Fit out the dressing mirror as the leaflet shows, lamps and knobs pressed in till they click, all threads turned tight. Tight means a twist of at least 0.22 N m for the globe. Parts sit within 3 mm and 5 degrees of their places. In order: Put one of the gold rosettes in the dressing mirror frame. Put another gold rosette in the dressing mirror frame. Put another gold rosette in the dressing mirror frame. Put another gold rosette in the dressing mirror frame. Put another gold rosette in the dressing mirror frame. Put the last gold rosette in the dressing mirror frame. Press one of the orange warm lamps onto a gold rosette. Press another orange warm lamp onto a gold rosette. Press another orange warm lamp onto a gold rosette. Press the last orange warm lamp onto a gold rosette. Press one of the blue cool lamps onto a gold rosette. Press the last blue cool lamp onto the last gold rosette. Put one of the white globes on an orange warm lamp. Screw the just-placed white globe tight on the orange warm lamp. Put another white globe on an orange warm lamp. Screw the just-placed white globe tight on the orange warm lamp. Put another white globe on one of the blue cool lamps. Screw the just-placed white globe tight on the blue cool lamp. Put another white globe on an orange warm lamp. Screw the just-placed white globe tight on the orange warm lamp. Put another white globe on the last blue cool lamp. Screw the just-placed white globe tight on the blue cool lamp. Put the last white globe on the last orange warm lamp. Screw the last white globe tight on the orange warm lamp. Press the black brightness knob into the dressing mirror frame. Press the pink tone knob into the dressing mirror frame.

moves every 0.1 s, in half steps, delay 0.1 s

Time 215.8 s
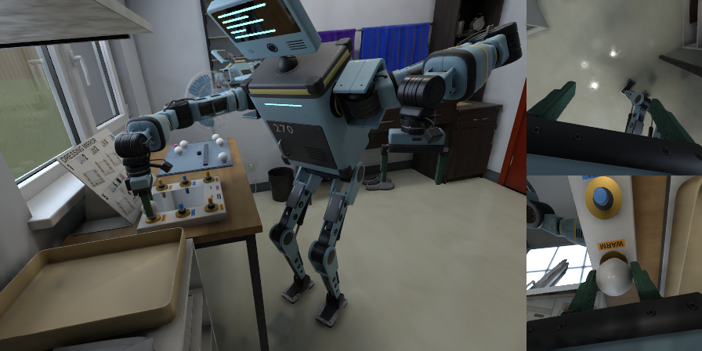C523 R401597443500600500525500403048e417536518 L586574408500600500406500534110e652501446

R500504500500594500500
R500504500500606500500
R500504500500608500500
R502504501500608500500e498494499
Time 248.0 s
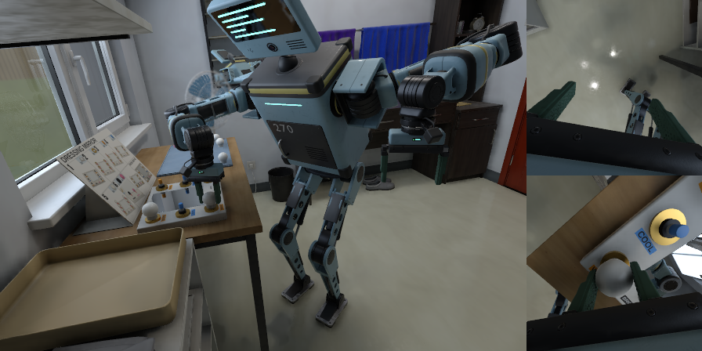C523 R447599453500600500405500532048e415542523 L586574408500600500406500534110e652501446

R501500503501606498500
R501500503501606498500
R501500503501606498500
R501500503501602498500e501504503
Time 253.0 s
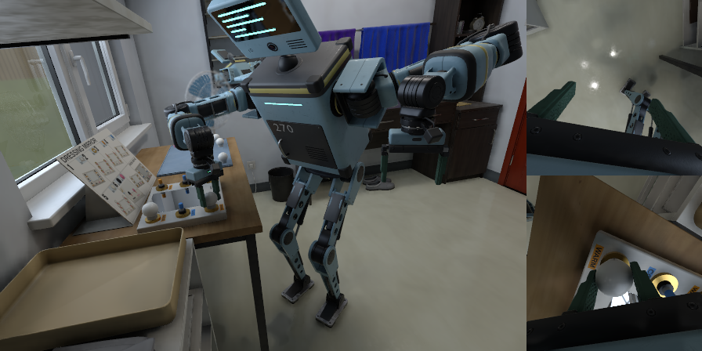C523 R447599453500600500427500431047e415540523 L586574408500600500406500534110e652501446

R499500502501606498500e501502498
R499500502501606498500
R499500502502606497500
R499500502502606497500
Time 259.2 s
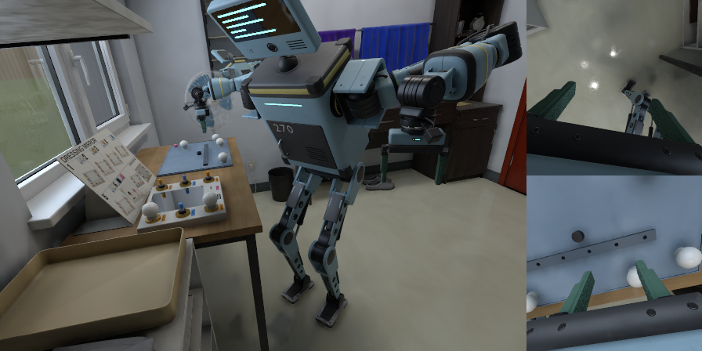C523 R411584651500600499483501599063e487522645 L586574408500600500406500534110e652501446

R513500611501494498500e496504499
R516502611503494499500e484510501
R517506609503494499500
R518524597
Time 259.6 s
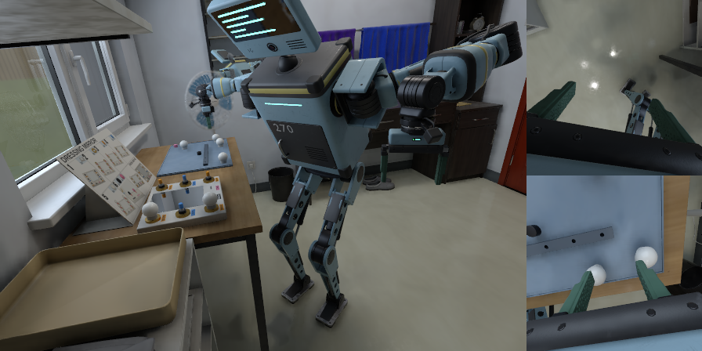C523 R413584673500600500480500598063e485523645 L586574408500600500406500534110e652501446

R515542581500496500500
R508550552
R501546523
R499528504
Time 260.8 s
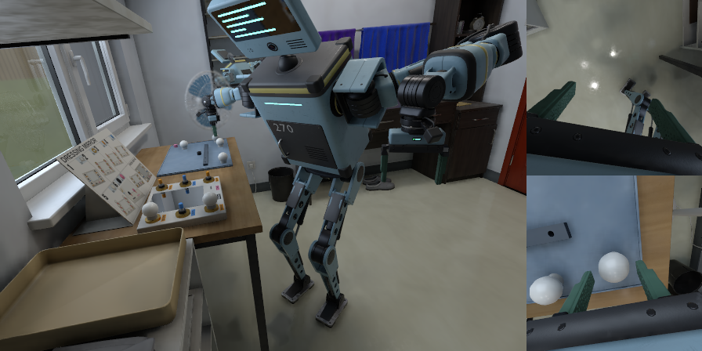C523 R416603688500600500478500597063e479533645 L586574408500600500406500534110e652501446

R502530501
R503516499
hold
R500500500
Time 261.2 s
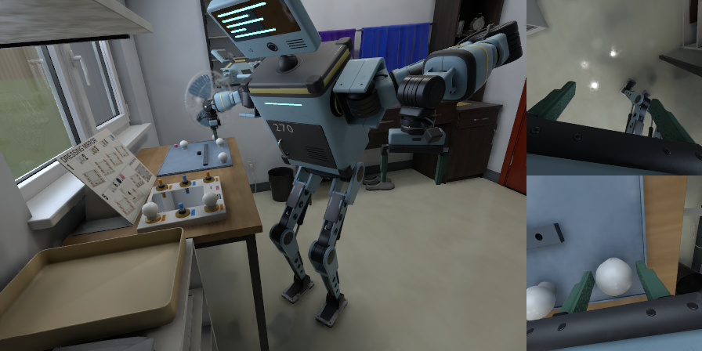C523 R416609687500600500478500597063e478537645 L586574408500600500406500534110e652501446

hold
R500500500500500500478
hold
hold
hold
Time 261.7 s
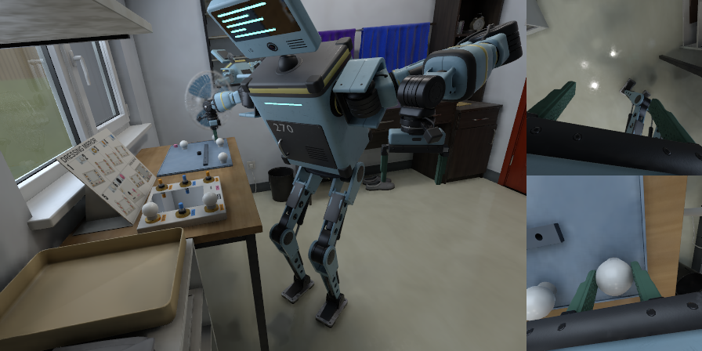C523 R416609687500600500478500597049e478537645 L586574408500600500406500534110e652501446

hold
R500500500500500500492
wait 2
R498478499500496500500
R497454493500492500500
R493432478500486500500
R487422459500480500500e520462502
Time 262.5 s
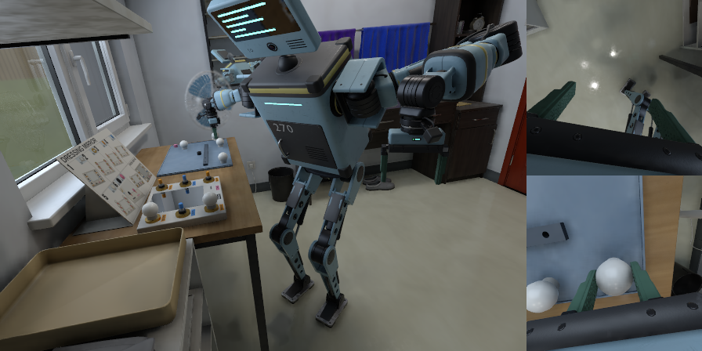C523 R416604687500600500475500597048e479534645 L586574408500600500406500534110e652501446

R479426435500474500500e520466502
R477442416499472497500e517470500
R474460404499464497500e510478500
R474476397498456499500
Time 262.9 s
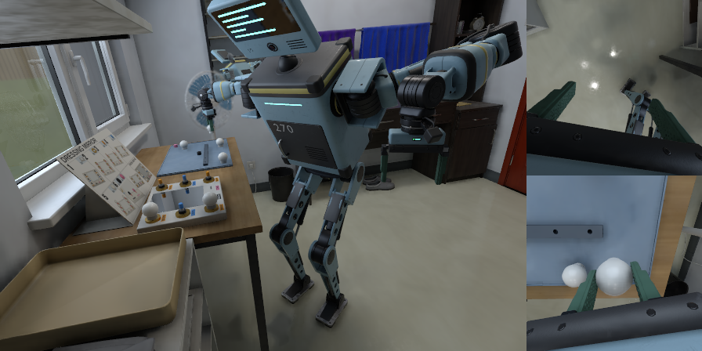C523 R412589674500600501458499591048e483526646 L586574408500600500406500534110e652501446

R473488394498452499500
R475494393498452499500
R476498394498452499500e486502500
R479502393498450499500e481506499
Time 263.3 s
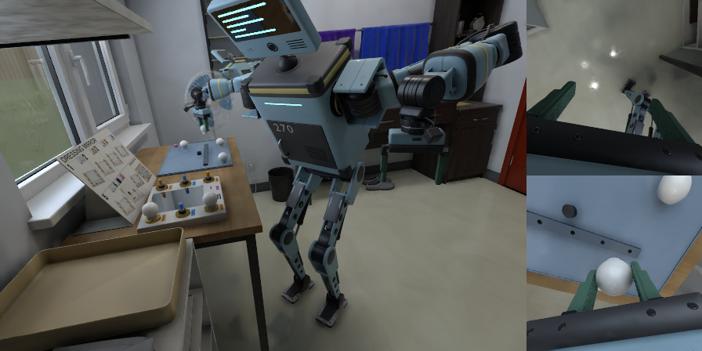C523 R407585652500600501430500571048e483523645 L586574408500600500406500534110e652501446

R480502392498452499500e477502499
R483502391498452499500e468502497
R485502392498452499500e463504497
R486504390498450499500e456504494
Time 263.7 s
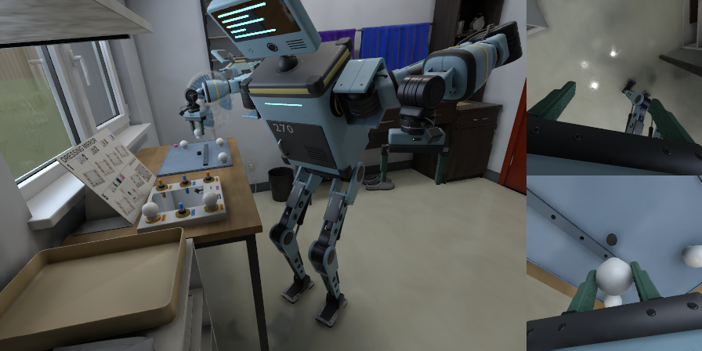C523 R403585629500600501409500541048e478523645 L586574408500600500406500534110e652501446

R487502389498450499500e450504492
R488502390498452499500e446502490
R491500389498452499500e441504486
R495502392498452499500e435510482
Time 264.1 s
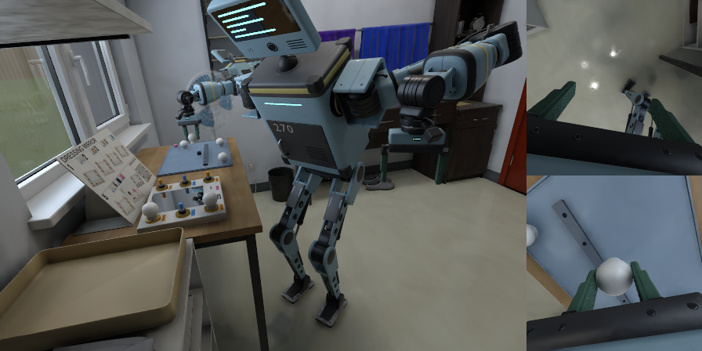C523 R401585605500600500400500505048e467524643 L586574408500600500406500534110e652501446

R495502392498452499500e428506474
R495502392500452500500e426508471
R500502388498452499500
R500500388498452499500
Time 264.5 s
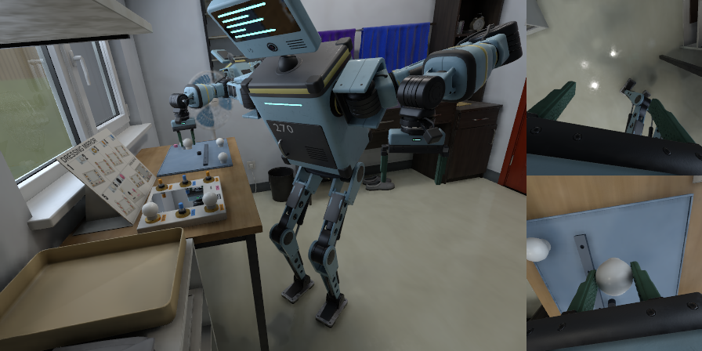C523 R400585581500600501405501470048e452526637 L586574408500600500406500534110e651501446

R503502390498452499500
R505502391500452500500
R507502391500452500500
R507502391498450499500
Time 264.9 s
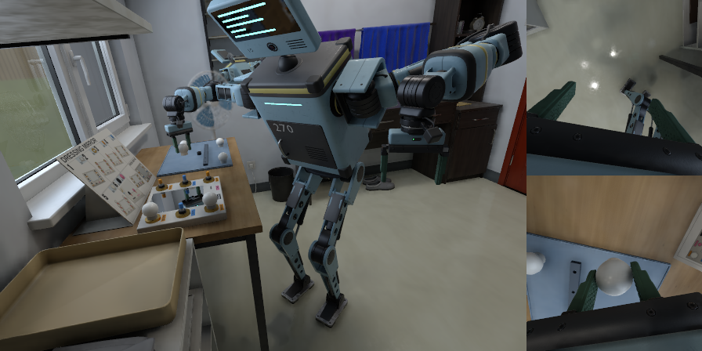C523 R401585558500600501422500438048e434528626 L586574408500600500406500534110e651501446

R507500391498452499500
R510500390498452499500
R514502391498452499500
R514502391498452499500e445510406
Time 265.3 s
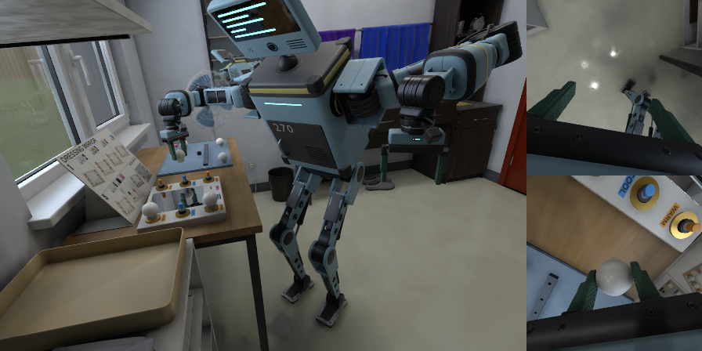C523 R403585531501600500454501411048e416532604 L586574408500600500406500534110e651501446

R516500392499452502500e452506404
R519500392499452502500e459508397
R521502393500452500500e467508397
R523502392498452499500e475506393
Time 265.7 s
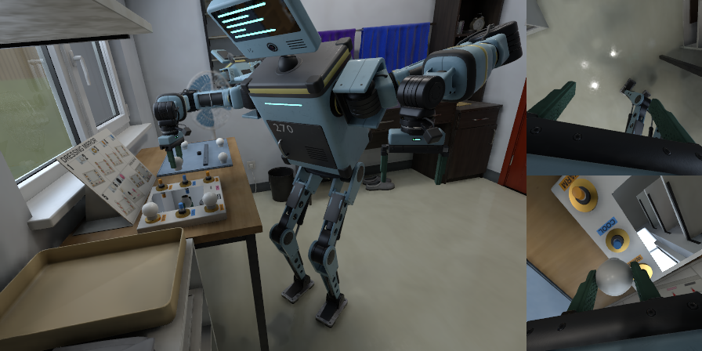C523 R407585511500600500484500401048e408533587 L586574408500600500406500534110e652501446

R525500393498452499500e482504395
R525500393498452499500
R527500394500450500500
R528502396499452502500
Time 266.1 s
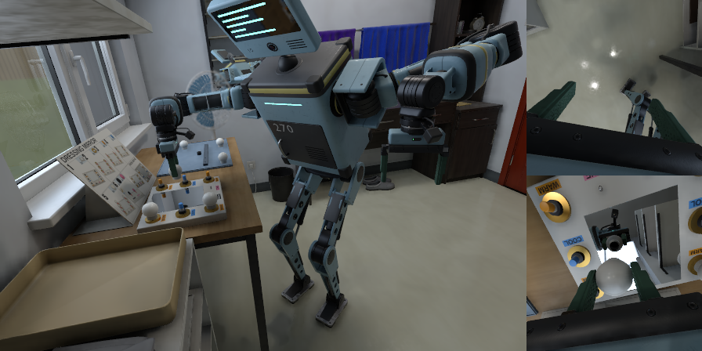C523 R412585488501600500520500402048e405534564 L586574408500600500406500534110e651501446

R531502395497460501500
R531504395498468499500
R532508398500474500500
R532512408500478500500
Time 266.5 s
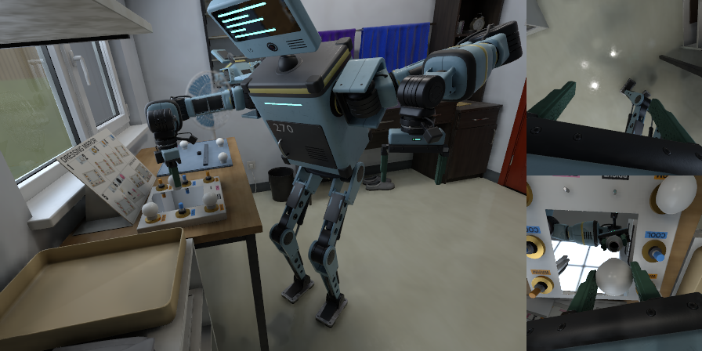C523 R419586465501600500549500413048e408536541 L586574408500600500406500534110e651501446

R526514431499484502500
R516516455497488501500
R506510480
R502504494500498500500
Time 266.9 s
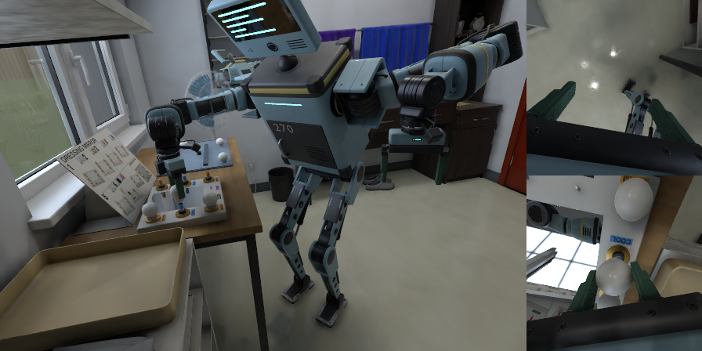C523 R424589449500600500561500421048e414537525 L586574408500600500406500534110e651501446

hold
hold
R500514500
R500528500
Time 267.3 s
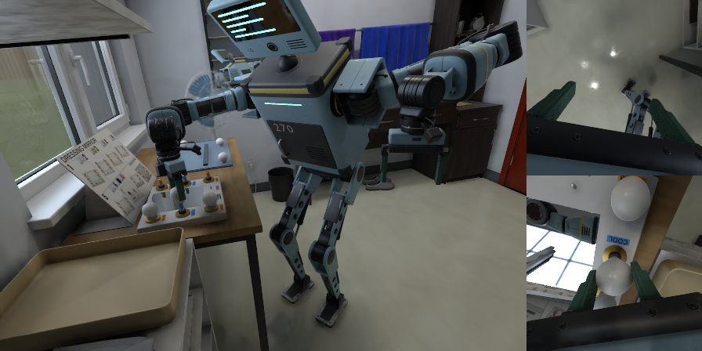C523 R424589449500600500561500421048e414537524 L586574408500600500406500534110e652501446

R502536501
R500532500
R500524500
R500516500498504499500
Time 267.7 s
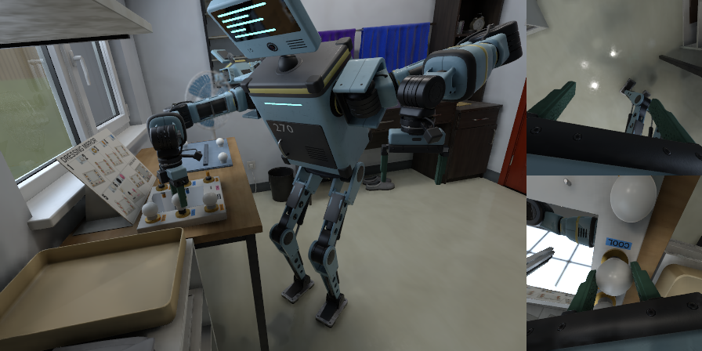C523 R424595448500600500561500421048e414540524 L586574408500600500406500534110e652501446

R500510500500522500500
R500504500500546500500
R500504500500574500500e499500502
R500504500500594500500
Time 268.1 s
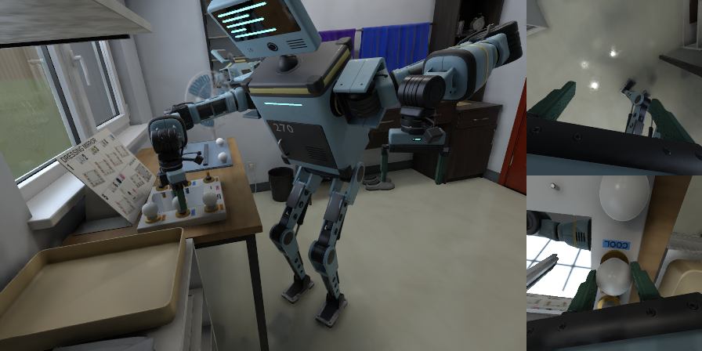C523 R424597448500600500547500412048e414541525 L586574408500600500406500534110e652501446

R500504500500604500500
R499504502500608500500
R499504502500608500500
R499504502500608500500
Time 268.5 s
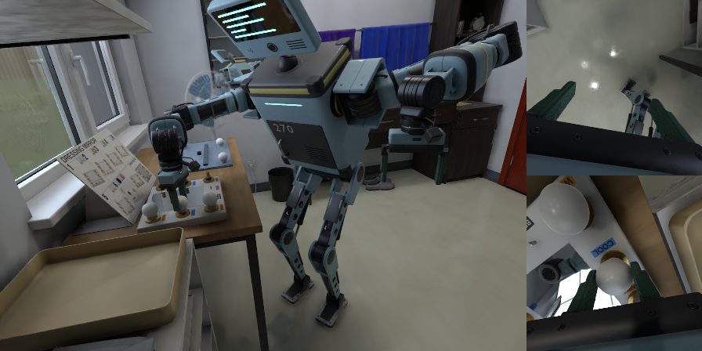C523 R425597448500600500476500403048e414542525 L586574408500600500406500534110e652501446

R501504503500608500500
R501504503501608498500
R501504503501608498500e500504500
R501504503501608498500
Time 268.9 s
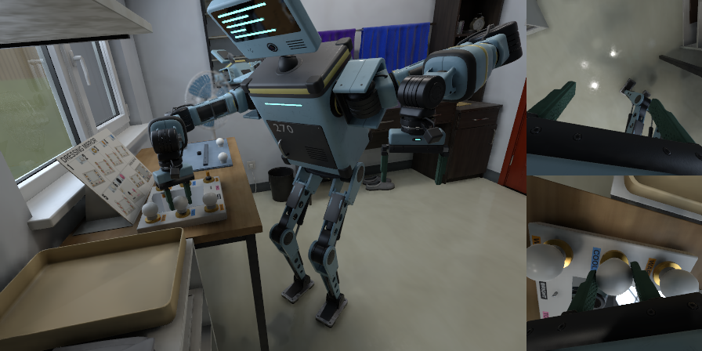C523 R424597448500600500414500448048e415544525 L586574408500600500406500534110e652501446

R501504503501608498500
R501504503501606498500
R501504503501606498500
R501504503501606498500
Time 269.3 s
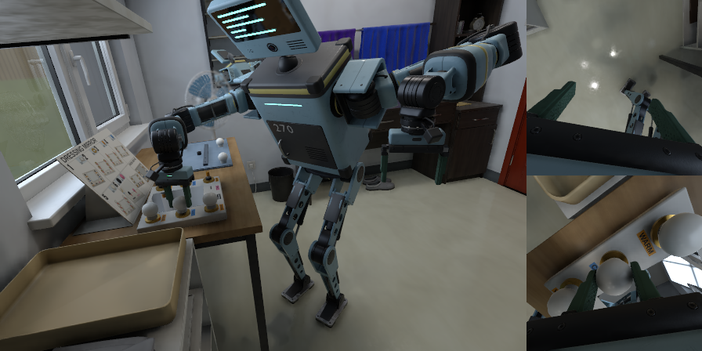C523 R424597448500600499403500524048e415545525 L586574408500600500406500534110e652501446

R502504504501608498500
R502504504501608498500
R502504504501608498500
R503504502501608498500e502506501
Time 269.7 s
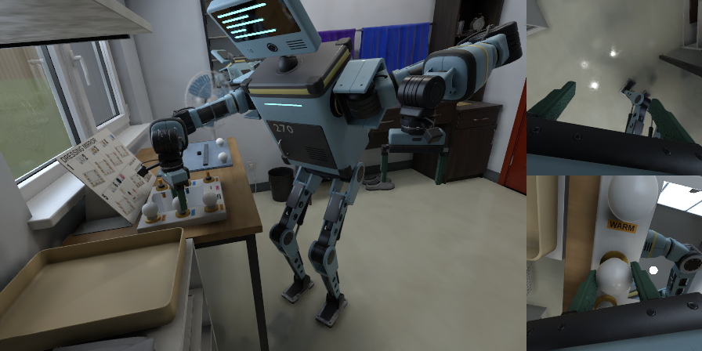C523 R424597448499600500449500586048e415547525 L586574408500600500406500534110e652501446

R502504501501608498500
R502504501499604497500
R502504501499584497500
R502504501500562500500
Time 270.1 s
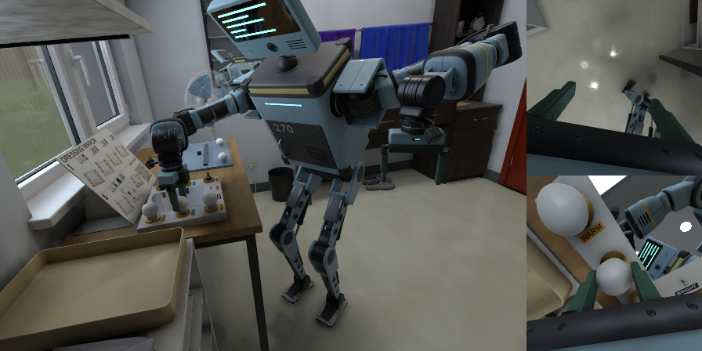C523 R424598448500600500524500597048e416549525 L586574408500600500406500534110e651501446

R502504501500534500500
hold
hold
R500500500
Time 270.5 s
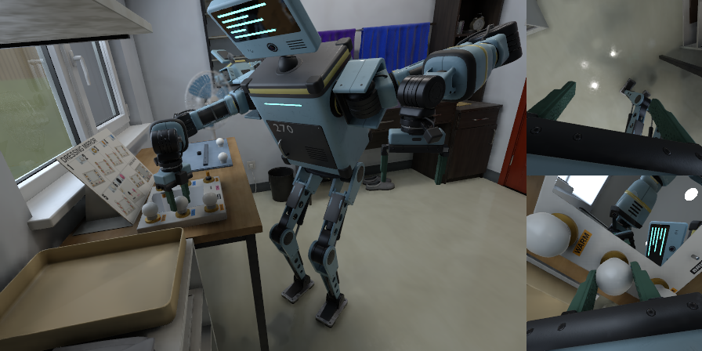C523 R424598448500600500550500586048e416550525 L586574408500600500406500534110e651501446

hold
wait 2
R502502501500480500510
R502504501500454500500
R500504500500426500500
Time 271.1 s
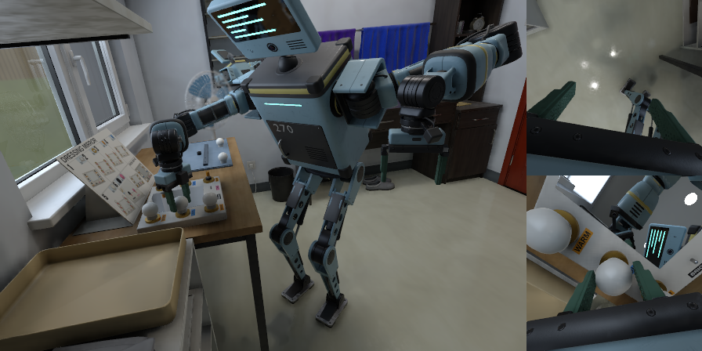C523 R425598449500600500541500591058e416550525 L586574408500600500406500534110e652501446

R500500500500406500500
R500498500500396500500
R500500500500394500500
R500500500500394500500
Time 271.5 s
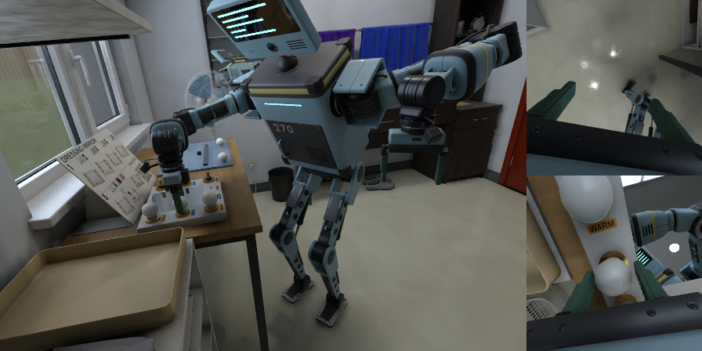C523 R424598449500600500473500596058e415548525 L586574408500600500406500534110e652501446

R500500500498394499500
R500500500498394499500
R500500500500396500500
R501500498499394502500
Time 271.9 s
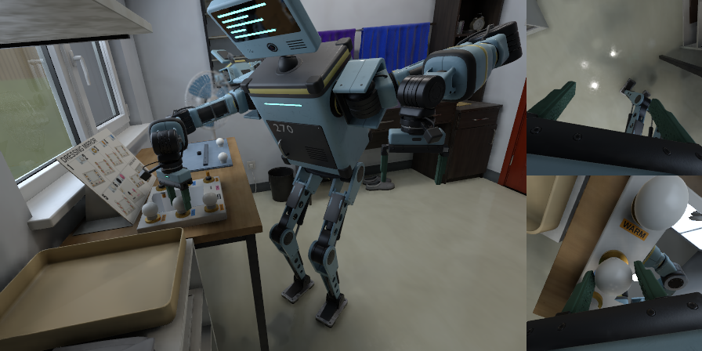C523 R424598449500600500413500549058e415546525 L586574408500600500406500534110e651501446

R501500498500392500500
R500500500500394500500
R500500500498394499500
R500500500500394500500
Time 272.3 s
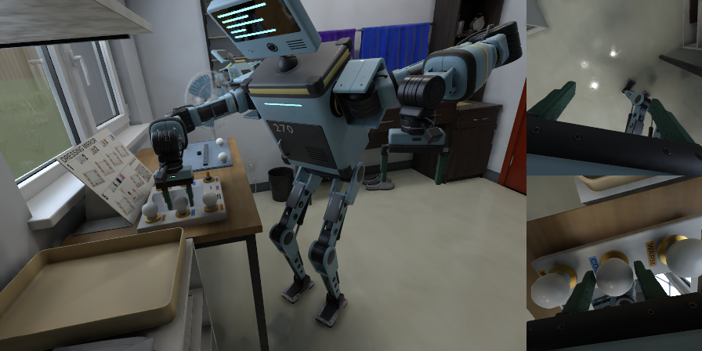C523 R425598448500600500404500473058e415545525 L586574408500600500406500534110e652501446

R500500500500394500500
R500500500500394500500
R500500500500394500500
R500500500500394500500
